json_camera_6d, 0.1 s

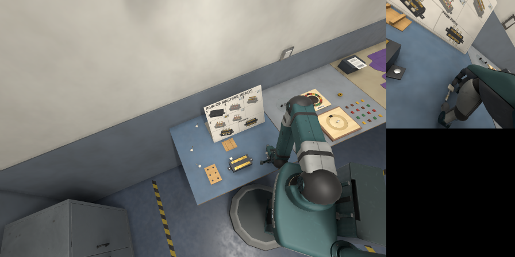R 512 186 1209, 14 48 86, 13 -87 47, 34, tips 15 13 109, 15 81 110, 6 44 74. Base. Camera 1205, -13 -48 -87
{"arm": {"position": [0.512, 0.186, 1.209], "rotation": [-0.981, -0.047, 0.187, 0.131, -0.874, 0.469], "gripper": 0.034, "thumb": [0.015, 0.013, 0.109], "index": [0.015, 0.081, 0.110], "middle": [0.006, 0.044, 0.074]}, "base": [0.000, 0.000, 0.000]}

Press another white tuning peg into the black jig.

{"arm": {"position": [0.513, 0.188, 1.211], "rotation": [-0.981, -0.047, 0.187, 0.131, -0.874, 0.469], "gripper": 0.034, "thumb": [0.015, 0.013, 0.109], "index": [0.015, 0.081, 0.110], "middle": [0.006, 0.044, 0.074]}, "base": [0.000, 0.000, 0.001]}
